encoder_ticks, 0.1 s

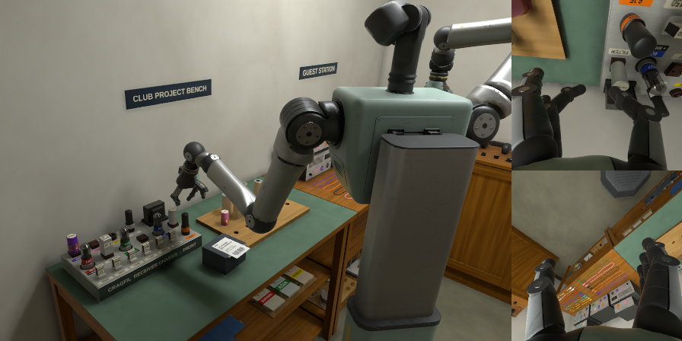R joints -9 137 24 121 -69 44 54, 415 -338 501, 0 0 -100, 0 100 0, 126, tips 0 -75 145, 23 74 147, 0 74 147, -23 74 147. L joints 12 11 31 99 24 -95 -105, 498 567 161, 28 20 -94, -65 76 -3, 35, tips 0 28 144, 23 -82 143, 0 -24 146, -23 -82 143. Torso joints 870. Base. Camera -843 501 845, 91 -14 -38, -14 -99 4
1948,3612,2317,3422,1266,2546,2657,126,0,-75,145,23,74,147,0,74,147,-23,74,147,2183,2173,2406,3173,2317,967,852,35,0,28,144,23,-82,143,0,-24,146,-23,-82,143,870,0,0,2048

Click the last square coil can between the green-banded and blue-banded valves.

1948,3612,2317,3422,1267,2546,2657,126,0,-75,145,23,74,147,0,74,147,-23,74,147,2169,2186,2306,3188,2335,947,938,43,0,32,145,23,-100,132,0,-29,147,-23,-95,135,871,0,0,2048
